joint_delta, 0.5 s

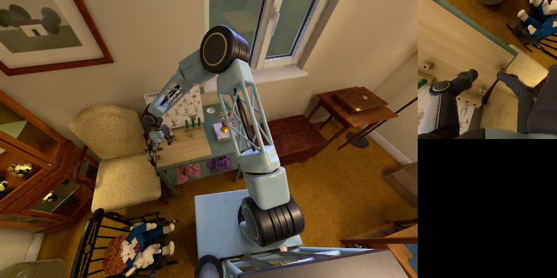R joints -9 50 41 105 -45 43 -53, 565 410 938, -2 1 -100, -60 80 3, 41, tips 0 -33 176, 30 125 157, 0 31 178, -30 124 157. Torso joints 599. Base. Head -7 54. Camera 12 194 1741, 58 -7 -81, -13 -99 0

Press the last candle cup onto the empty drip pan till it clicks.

R406581460426469479555499t500500500i500500500m500500500r500500500 B500500500
